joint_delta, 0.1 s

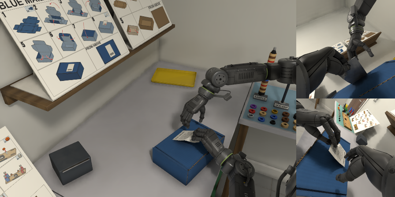R joints 68 47 -78 101 89 -54 -25, 502 -107 891, 0 -1 -100, 30 95 -1, 55, tips 13 6 105, 17 73 105, 3 73 105, -10 74 102, -22 74 92. L joints 5 11 -60 104 -93 -53 95, 451 -53 893, 91 -16 -38, -39 1 -92, 0, tips 14 -37 103, 18 -44 105, 3 -44 105, -9 -36 100, -23 -40 91. Torso joints 707. Base. Camera 116 594 1507, 57 -62 -54, -74 -67 0

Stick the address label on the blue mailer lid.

R482471475498463533523501t500500500i500500501m500500501r500500500l500501500 L501512471452428466585500t505473484i497523486m502509495r500500500l500499501 B500500500
